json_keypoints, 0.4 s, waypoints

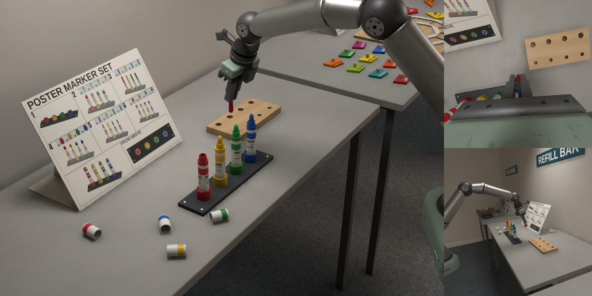R 631 -314 952, 24 -18 -95, -60 -80 0, 10. Base. Camera 529 1259 1712, 7 -86 -51, -100 -7 -1
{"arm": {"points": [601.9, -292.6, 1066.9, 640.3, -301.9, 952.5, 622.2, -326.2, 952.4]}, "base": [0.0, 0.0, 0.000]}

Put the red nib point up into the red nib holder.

{"arm": {"points": [626.2, -165.1, 1109.2, 663.0, -166.1, 994.6, 656.6, -185.3, 994.5]}, "base": [-0.1, 0.0, 0.000]}
